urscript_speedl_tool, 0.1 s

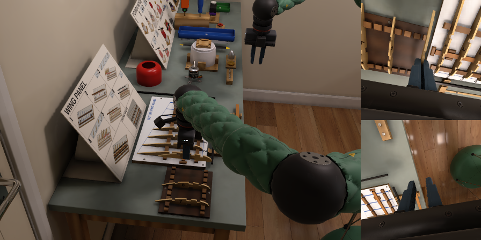R 309 710 1304, 0 100 -1, 99 0 -12, 21. L 35 811 874, 0 100 0, 13 0 99, 3. Camera 878, 1 61 79, 100 -2 0

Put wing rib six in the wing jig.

speedl(in_tool([0.003, -0.005, 0.005, 0.00, 0.00, 0.00]), a=5) # right
rq_move(207) # right
speedl(in_tool([0.033, 0.229, -0.001, 0.00, 0.00, 0.00]), a=5) # left
rq_move(255) # left
